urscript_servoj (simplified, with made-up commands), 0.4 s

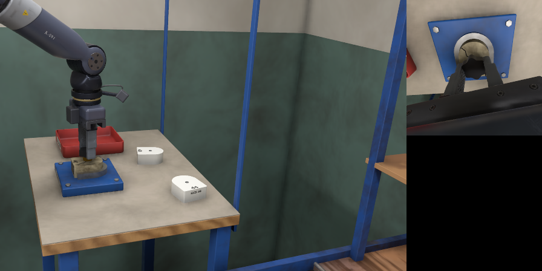R joints -14 30 94 0 56 -168, 465 101 878, 0 0 -100, 4 -100 0, 34. Torso joints 428. Camera 106 -911 1296, 53 78 -33, 84 -55 7
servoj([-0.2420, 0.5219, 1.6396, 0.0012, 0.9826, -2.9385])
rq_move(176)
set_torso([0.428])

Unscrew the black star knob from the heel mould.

servoj([-0.2452, 0.5228, 1.6376, -0.0044, 0.9806, -2.4753])
rq_move(141)
